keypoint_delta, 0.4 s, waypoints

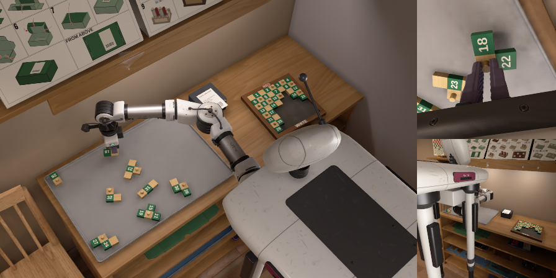R -322 1526 1015, 1 100 0, -23 1 97, 11. Base. Camera 1593, 2 82 57, 100 -3 0

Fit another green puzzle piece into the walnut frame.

R605469538487500509511500489 B500500500
